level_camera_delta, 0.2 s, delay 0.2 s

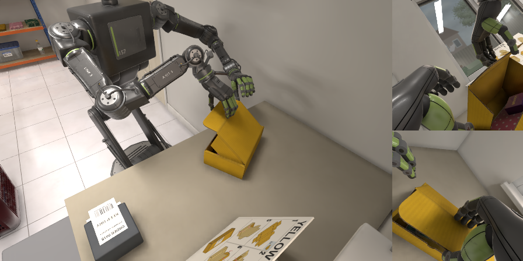R 98 473 636, 4 100 -3, 90 -5 -44, 57, tips 16 11 124, 21 83 126, 4 82 125, -13 82 122, -28 85 110. L 197 499 757, 13 58 -81, -10 82 57, 66, tips 15 -7 124, 21 -88 125, 4 -87 125, -13 -88 122, -27 -87 110. Base. Camera 1460, 0 67 74, 100 0 0

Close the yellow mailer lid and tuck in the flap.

R502508497497500493484t500506499i499498499m500500500r500500500 L563532491540499508501t500501500i500500500m500500500r500500500l500497499 B500500500
